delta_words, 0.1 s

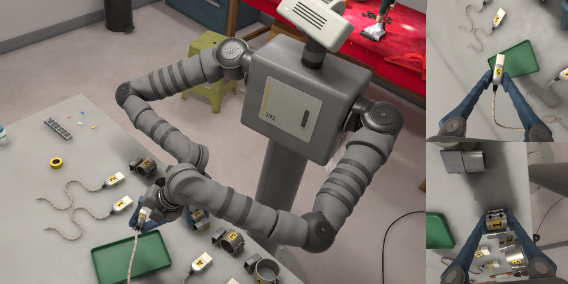R 47 1151 846, 11 98 -14, 81 -1 59, 42. L -118 981 689, -47 87 14, 85 49 -17, 21. Camera 1956, 6 69 72, 100 -8 0

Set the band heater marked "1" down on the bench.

R down 2 tipaway 0 open 11 L right 41 up 6 near 2 tipaway 3 ccw 7 tipright 1 close 20
